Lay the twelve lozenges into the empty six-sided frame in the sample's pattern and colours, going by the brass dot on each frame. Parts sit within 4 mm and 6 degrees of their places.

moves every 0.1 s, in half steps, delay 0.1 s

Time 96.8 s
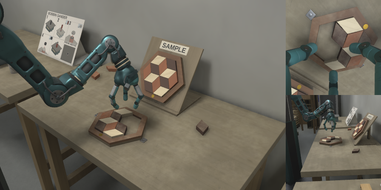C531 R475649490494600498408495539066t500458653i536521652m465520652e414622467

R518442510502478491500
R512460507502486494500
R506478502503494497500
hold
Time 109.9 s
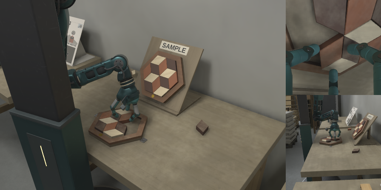C531 R471675506480597517428474564058t500463653i532519652m468519652e405627502

R500476500
R500484500
Rt500499500i501500501m500500501
hold
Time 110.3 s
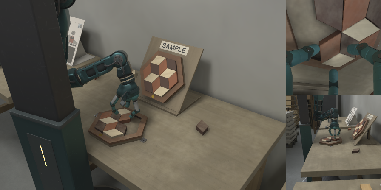C531 R471671506481597517428474564058t500463653i532519652m468519652e406628502

hold
R492500518498502498500t500496500i503502500m496502500
R485500540
R478502561498502498500
R474502577498500496500
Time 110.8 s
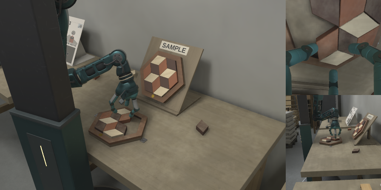C531 R470671510481597516428475565065t500459653i535520653m465520653e405627500

R472500591498490494500
R471500599500478492500
R473500603502472492500
R475502603502468492500
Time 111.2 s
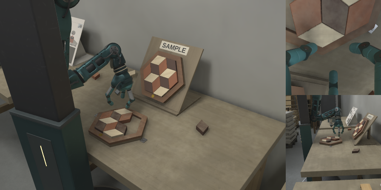C531 R464671528485598513422480560067t500458653i536521653m464521653e410628490

R477502605502466492500
R479500605502464494500
R485500604502464494500
R491500604502466494500
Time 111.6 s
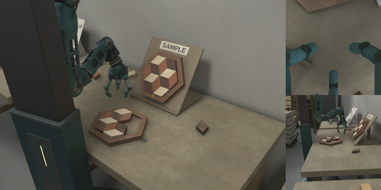C531 R459672550489599510409486539067t500458653i536521653m464521653e422630495

R495500600502466494500
R498500596502464494500
R502500592500464492500
R506500590500466492500
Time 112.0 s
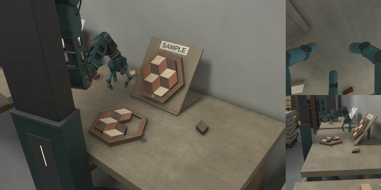C531 R458672572491599507401490514067t500458653i536521653m464521653e428630509

R512500592500466494500
R518500592500464494500
R522500591500464494500
R526502589500466494500
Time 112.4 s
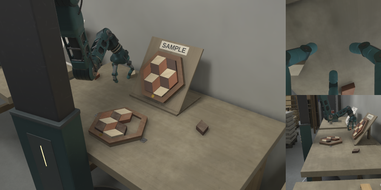C531 R461672592495600504401495487067t500458653i536521653m464521653e431628525

R532504585500466494500
R536510581498466496500
R538512575498468496500
R536512567500472496500
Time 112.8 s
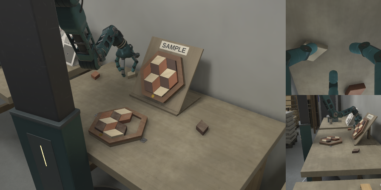C531 R467673610498600501407498462067t500458653i536521653m464521653e436622540

R531512551500478496500
R523510533500484498500
R512504516502492498500
R504500506
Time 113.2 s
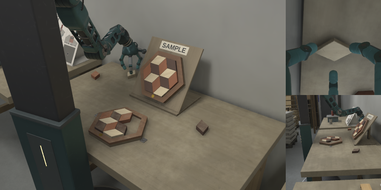C531 R474676622500600499415499447067t500458653i536521653m464521653e440616550

R500500500
R500500500500500500500
hold
hold
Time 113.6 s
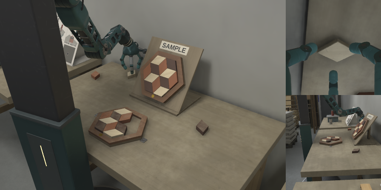C531 R475676623500600500416500446067t500458653i536521653m464521653e440615550

R498514492t500503500i497498500m503498500
R494526486500498500500t500505500i495497500m505497500
R494528488t500505500
R498522494t500505500i495497500m505497500
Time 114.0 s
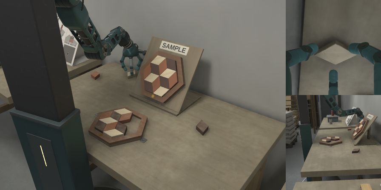C531 R474679621500600500416500445062t500461653i534519653m466520653e440616549

R500512498t500505500i495497500m505497500
R500504500t500505500i495497500m505497500
Rt500505500i495497500m505497500
Rt500503499i496498499m504498499
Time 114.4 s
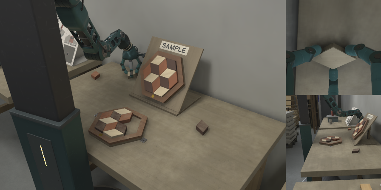C531 R474681621500600500416500445049t500467653i528516653m471517653e440617548

Rt500505498i492495497m508495497
Rt500509497i488493495m512493495
R500496500
R500478500
R500460498i490494496
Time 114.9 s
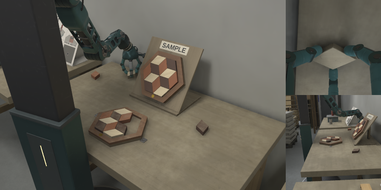C531 R474681621500600500416500445047t500468652i527516652m472516653e440617548

R494452488500506502500
R487454476500512502500
R479462461502518502500
R475474445502526502500
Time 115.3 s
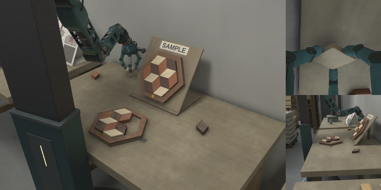C531 R472672618500600500414500449047t500468652i527515652m472516653e439618546

R472486431500532504500
R472496423500534504500
R476500419500536504500
R478500419500538504500
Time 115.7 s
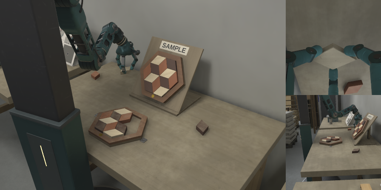C531 R466668604498600502405499469047t500468652i527515652m472516653e435624535

R482500416500538506500
R488502416500536506500
R492502416500536506500
R496500412500536506500
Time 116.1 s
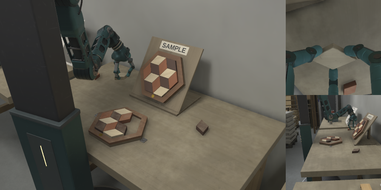C531 R462668587495600505400495496047t500468652i527515652m472516653e431628522

R500500408500536506500
R504500404498536506500
R507500400498532506500
R511502396500526506500
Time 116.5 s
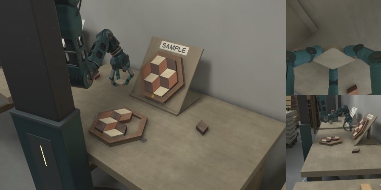C531 R462668567493599507403491523047t500468652i527515652m472516653e428630508

R515502394500524506500
R519500393500524506500
R521500393500524506500
R523500393500522506500i490495496m512492495
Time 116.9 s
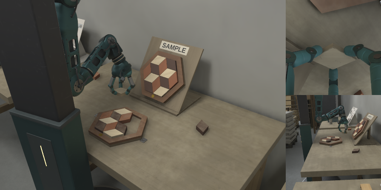C531 R465668544489599510410486541047t500468652i527515652m472516653e420629494

R525500395498522506500i490496496m512492495
R525500395498520506500i490496497m511493496
R527502395500516506500i490496497m511493496
R527504395500514504500i490496497m511493496
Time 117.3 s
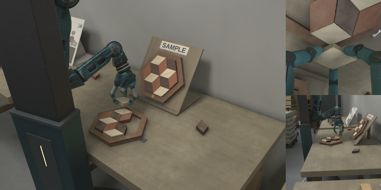C531 R470668521486598513419481555047t500468652i527515652m472516652e408628494

R525504401498512504500i490496497m511493496
R522504411498510504500i490496497m511493496
R518504432498508504500i490496497m511492496
R513502452498506502500i490496497m511492496
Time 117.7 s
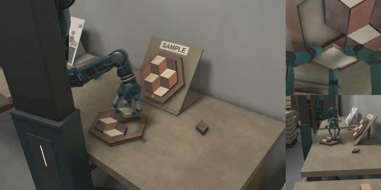C531 R474669501483597515425477563047t500468652i527516652m472516652e408628504

R507502474i490496497m511492496
Ri490496497m511493496
Ri490496497m511493496
Ri490496497m511492496
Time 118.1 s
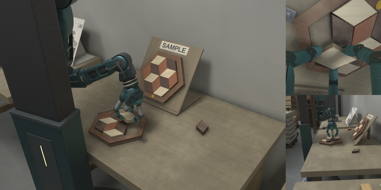C531 R476669494483597515427477565047t500468652i527516652m472516652e411629506

Ri490496497m511492496
R500502502500496500500i489496497m511492496
R498508504502492500500i489496497m511492496
R498520504502492500500i489496497m511492496
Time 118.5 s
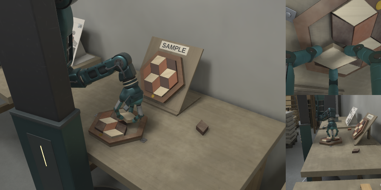C531 R476670494483597515427477564047t500468652i527516652m472516652e411629506

R498528502i489496497m511492496
R500528500i489496497m511492496
R500522500i489496497m511492496
R500512500i489496497m511492496
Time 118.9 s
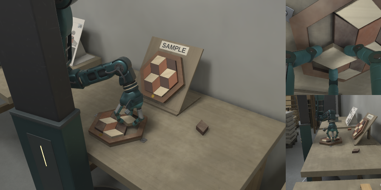C531 R476675494482597515424477561047t500468652i527516652m472516652e409628507

Ri489496497m511492496
Ri490496497m511492496
Ri490496497m511492496
Rt500506498i492497498m508494497
Rt500502499i497499499m503498499
Rt500499500i501500500m499500500
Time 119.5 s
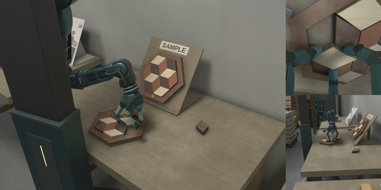C531 R476676494482597515424477561048t500468652i527516652m471516652e409628507

Rt500499500i501501500
Rt500498500i502501500m499501500
Rt500498500i503501500m498501500
Rt500496500i504503500m497502500
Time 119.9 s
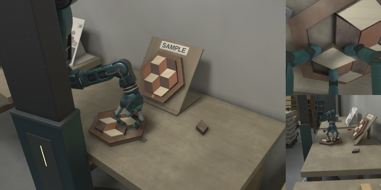C531 R476676495482597515424477561052t500466652i528516652m469518653e409628507

Rt500497500i505503500m498501500
hold
hold
hold
R498500502
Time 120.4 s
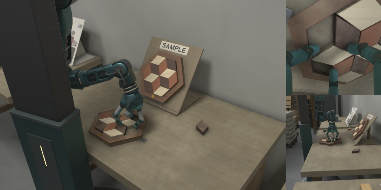C531 R476676494482597515424477561059t500462652i533519652m467519653e409628507

R494500504
R492500504
R492500502
hold
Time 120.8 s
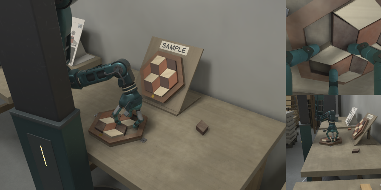C531 R474676495482597515424477561059t500462652i533519652m467519653e407628507

R500498500
R502490500
R504482500
R502478500
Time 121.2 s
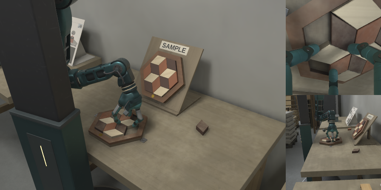C531 R474675495482597515424477561059t500462652i533519652m467519653e407628507

R500478500
R500486500
hold
hold
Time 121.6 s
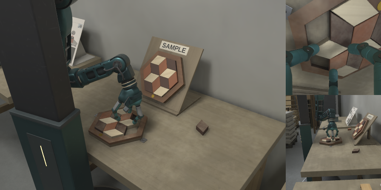C531 R475671495482597515424477561059t500462652i533519652m467519653e408628507

hold
R502500498496506500500
R504500496490512500500
R506500496486518500500
R508500496482522498500
